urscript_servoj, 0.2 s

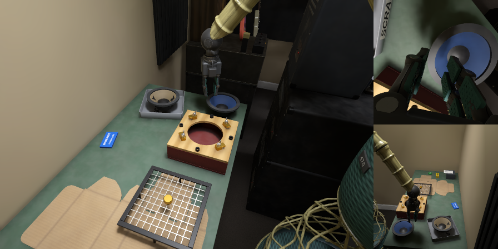R joints 141 8 -5 106 -9 -38 61, 706 -335 133, -7 -4 -100, -89 -45 7, 33. Torso joints 591. Camera 487 487 644, 28 -70 -65, -92 -39 2
servoj([2.4681, 0.1428, -0.0903, 1.8551, -0.1616, -0.6678, 1.0707])
rq_move(179)
set_torso([0.591])

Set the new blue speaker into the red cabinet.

servoj([2.4185, 0.1508, -0.0840, 1.8445, -0.1738, -0.6281, 1.0816])
